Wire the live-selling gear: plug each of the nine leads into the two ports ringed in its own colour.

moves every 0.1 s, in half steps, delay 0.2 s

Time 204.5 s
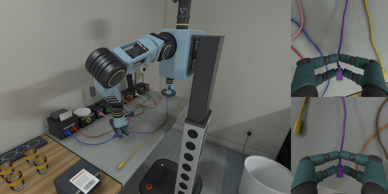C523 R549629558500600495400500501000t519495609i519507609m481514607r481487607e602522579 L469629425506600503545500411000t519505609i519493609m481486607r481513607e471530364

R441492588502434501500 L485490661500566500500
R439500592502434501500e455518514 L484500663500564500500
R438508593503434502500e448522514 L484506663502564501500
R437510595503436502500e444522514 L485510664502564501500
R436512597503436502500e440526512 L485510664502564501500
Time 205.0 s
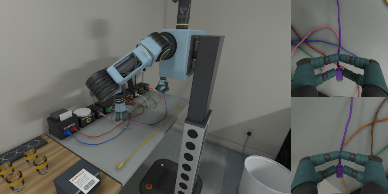C523 R538627575502600496409500458000t519495609i519507609m481514607r481487607e595525582 L466627457507600500501500400000t519505609i519493609m481486607r481513607e462549387

R436514597503436502500e437528510 L482512662502564501500
R435518591503440502500e431530508 L477516651502560501500
R435522584503446502500 L472522634503552502500
R439528566503458502500 L463526602503540502500
R447530549503470502500 L460530567503528502500
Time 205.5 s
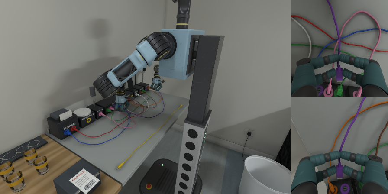C523 R525630594502600498435500424000t519495609i519507609m481514607r481487607e583530584 L462630488507600497460500409000t519505609i519493609m481486607r481513607e459556419

R464522527503482502500 L468524534
R481512511
L492506502502502501500
hold
hold
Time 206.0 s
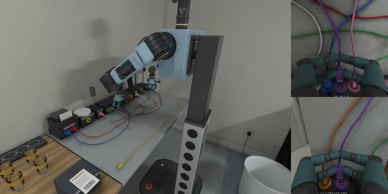C523 R516635602501600499448500414000t519495609i519507609m481514607r481487607e575534583 L456634500506600497446500416000t519505609i519493609m481486607r481513607e460556429

hold
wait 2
L500500496
R503496495
hold
hold
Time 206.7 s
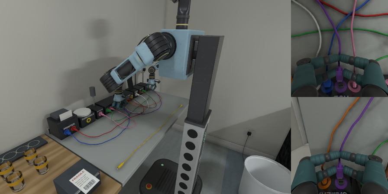C523 R516635602501600500449500414000t519495609i519507609m481514607r481487607e575534583 L456634500506600497446500416000t519505609i519493609m481486607r481513607e460556429

hold
hold
R494498498498498499500 L493500500503500499500
R488498500 L485502505507500500500
R483498504499498497500 L481502507
R483498504 L481500507
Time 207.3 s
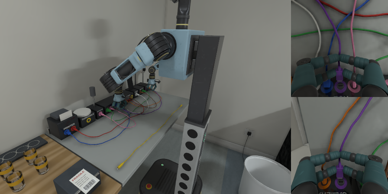C523 R516635602501600499449500414000t519495609i519507609m481514607r481487607e574535583 L455634500506600497446501416000t519505609i519493609m481486607r481513607e460556429

R484498506 L484498506
R487498506 L487498506
R491498504 L491498504
hold
L494500501
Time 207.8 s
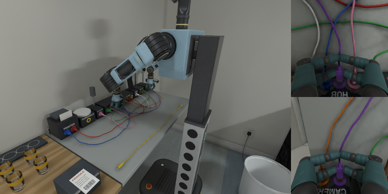C523 R513635603503600499449500414000t519495609i519507609m481514607r481487607e571536583 L452635502506600500446503416000t519505609i519493609m481486607r481513607e460556430

hold
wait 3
R496498500t500510492i500485488m500487491r500513491 L494500501t500491493i500515488m500513491r500488491
R494498501t500514487i500480480m500482484r500519484 L493500503t500487488i500520480m500519484r500482484
R491498504i500480479m500481483r500519483 L491500504499500502500t500486487i500520479m500519483r500481483
R488498504t500514487i500480479 L487500506i500520479
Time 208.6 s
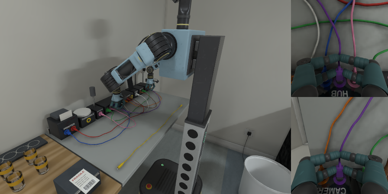C523 R513635603502600499449500414000t519495609i519507609m481513607r481487607e570536582 L452635502506600500445503416000t519505608i519493609m481487607r481513607e460556430

R484500506 L484500506501500503500
R480500509 L480500509
R479500510 L476502511502500504500
R476500511 L475502513
R476500511 L475502513
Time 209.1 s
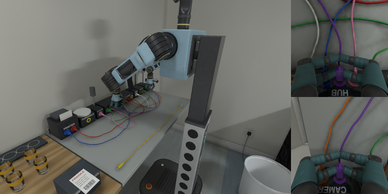C523 R512635604503600499449501414000t519496609i519507608m481513607r481488607e569537582 L451635503504600500445502416000t519505608i519494609m481487607r481513607e461556432

hold
hold
hold
R491500504 L491500504
R494500501i500480480m500482484 L498500499i500520480r500482484
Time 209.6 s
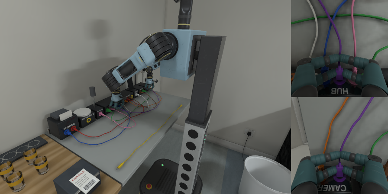C523 R511635605502600499449501414000t519496609i519507608m481513607r481488607e567537582 L450635503502600501445502416000t519505608i519494609m481487607r481513607e461556432

R496500500t500508492i500486487m500486489r500514489 Lt500492492i500514486m500514489r500486489
Rt500496498i500500496m500496497r500503497 L498500499t500504498i500501496m500504497r500496497
Rt500487500i500511500m500504501r500495501 Lt500512501i500490500m500496502r500504502
R494498501t500486501i500513501m500506502r500494502 Lt500513501i500488501m500495502r500505502
Rm500506502r500494502 Lt500510502i500487502m500495502r500505502
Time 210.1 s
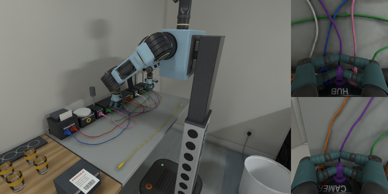C523 R511635604502600499449501414000t519493607i519507607m481514607r481486607e569537582 L450635503502600501445502416000t519507607i519493607m481486607r481513607e460556431

Ri500505501m500503501 Lt500503500i500494501r500504502
Rt500499500r500499500 Li500499500m500495503r500504502
R502496497t500501500 L502500497t500499500i500501500
R505486496t500501500r500501500 L505492496m500495503e494492501
R507476493500502500500 L509480494500498500500m500495504r500504503
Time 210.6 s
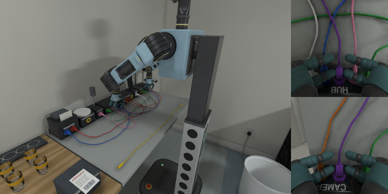C523 R511635605503600499449500414022t519481609i519519609m481519609r481481609e568537582 L450635503503600501445502416020t519518609i519482609m481484607r481516608e460555431

R515464488500506500500 L515468488500494500500m500495503
R523458479500512500500t500498500i500501500m500501500r500499500 L522460476500488500500t500503500i500498500m500494502r500503500
R539458461500524500500 L527460446498478499500m500499499r500501499
R552466441498534499500t500499500i500501500 L533468414498466499500t500502500
R563476419498544499500 L537478383498456499500m500502498r500499499
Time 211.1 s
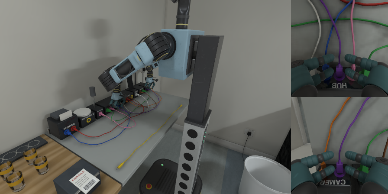C523 R513630603502600499446501416022t519481609i519519609m481519609r481481609e575533584 L452630501502600501449502414022t519519609i519481609m481478611r481521610e458554426

R571486408498552499500 L537488360499448497500
R575492401498556499500 L538492348499446497500
R579494399497558498500 L536494343498444496500
R579496399497558498500 L537496341498442496500
R578496400497558498500 L536496340498442496500
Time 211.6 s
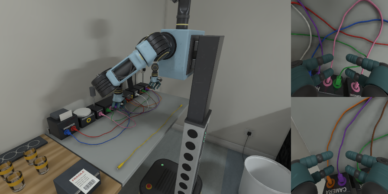C523 R526626588502600498423501437023t519480609i519520609m481520609r481480609e589527583 L459626478503600502477502403024t519520609i519480609m481479609r481520609e459552400

R576496399496558500500 L536498340498442496500
R576496399497558501500 L535498342498444496500
R576500399497556501500 L534500343498444496500
R577504402498556499500 L534502343498446499500
R579508403497556498500 L532506342498446499500
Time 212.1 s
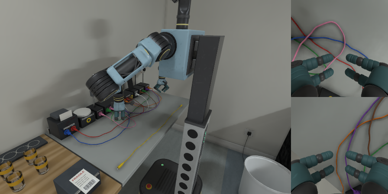C523 R541626568501600496404500471023t519480609i519520609m481520609r481480609e600522580 L465626447504600502516502401024t519520609i519480609m481480609r481520609e466540373

R579508403496556500500 L532508342499448497500
R579510403497556501500 L532510342499448497500
R579510403497554501500 L532510342499448497500
R579510403497554501500 L532510342499448497500
R577510405497554501500 L529510343499448497500
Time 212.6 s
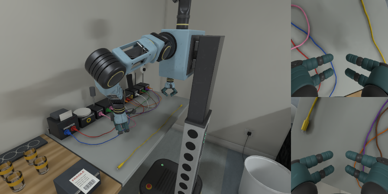C523 R556627550500600495400500508023t519480609i519520609m481520609r481480609e605520578 L471628417504600504550501414024t519520609i519480609m481480609r481520609e475518359

R575514408497554501500 L528512349499450497500
R570518417497552501500 L526518360501452498500e525452490
R554530435497546501500 L520528391501458498500
R537536457497536501500 L511536427500466500500
R520532477 L507530459
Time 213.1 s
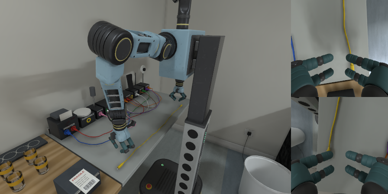C523 R570630532497600494410500543023t519480609i519520609m481520609r481480609e606523577 L477631387504600505577501436024t519520609i519480609m481480609r481520609e480505356

R508518491500512500500 L504518483498490499500
R504508498 L502508494
R503502499500502500500
hold
R500500500
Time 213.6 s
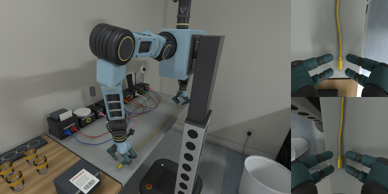C523 R574635528496600494416500554023t519480609i519520609m481520609r481480609e605527577 L478635380504600506584500445024t519520609i519480609m481480609r481520609e480507356

hold
hold
L501498503
L500498504
hold
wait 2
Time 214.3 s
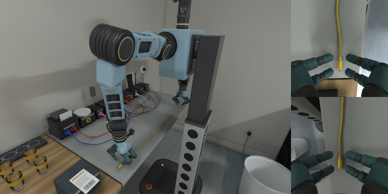C523 R574635528496600494416500554023t519480609i519520609m481520609r481480609e605526577 L478635381504600506584500445024t519520609i519480609m481480609r481520609e480507356

R502514501t500501500i500499500m500499500r500501500 L505512503t500499500i500501500m500501500r500499500
R502526501t500502499i500497498m500497498r500503498 L508524505t500498499i500503499m500503499r500497499
R502536501t500503500i500497500m500497500r500503500 L507534507t500497500i500503500m500503500r500497500
R499538502t500502499i500497498m500497498r500504498 L507538504t500498499i500504498m500504498r500496498
R500534500t500500501i500501501m500501501r500500501 L504534505t500500501i500500501m500500501r500500501
R500526500t500502499i500497499m500497499r500503499 L503526502t500498499i500504499m500504499r500496499
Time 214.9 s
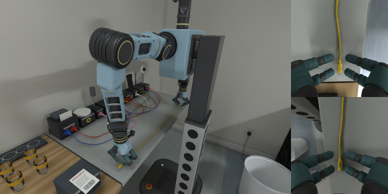C523 R574639528496600494416500554019t519482609i519517608m481518608r481483608e603530577 L479639381504600506584500445019t519518609i519483609m481482608r481518609e479512356

R502516501t500500501i500500501m500500501r500499501 L502516501t500500501i500499501m500500501r500500501
Ri500500501 Lr500501501
Rm500501502r500498502
Rt500505500i500496501m500497502r500503502 Lt500495500i500505500m500503502r500497502
R502506501 Li500505500
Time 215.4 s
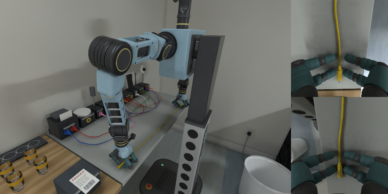C523 R573642528496600494416500554017t519483609i519516609m481516607r481484607e602532577 L479642382504600505584500445018t519517609i519483609m481484607r481515607e478514357

Rt500505500i500495500m500497502r500503502 Lt500495500i500505500
Rt500505500i500495500m500497502r500503502 Lt500495500i500505500m500503502r500497502
Rt500505500i500495500m500502502r500498502 Lt500495500i500505500m500498502r500502502
Rt500505500i500495500r500498502 Lt500495500i500505500
Rt500505500i500495500 Lt500495500i500505500
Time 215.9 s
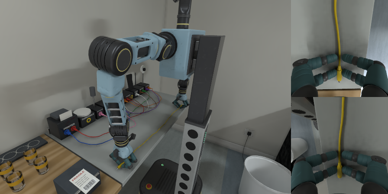C523 R574642528496600495416500554004t519490609i519511609m481512607r481488607e602532577 L479642382503600505584500445005t519510609i519490609m481488607r481512607e478514357

Rt500505500i500495500 Lt500495500i500505500
Rt500505500i500495500 Lt500495500i500505500
Rt500502498i500497498m500500501r500500501 Lt500498498i500504497m500502500r500498500
Rt500504496i500493495m500495498r500505498 Lt500495495i500508494m500506497r500494497
Rt500506494i500490492m500492496r500508496 Lt500493494i500511491m500509495r500491495
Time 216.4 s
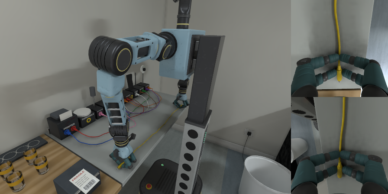C523 R574642528496600494416500554000t519494610i519508610m481513608r481487608e602532577 L479642382504600506584500445000t519506610i519492610m481487608r481513608e478514357

Rt500507495i500489492m500491496r500508496
Rt500507495 Li500510493
hold
hold
hold
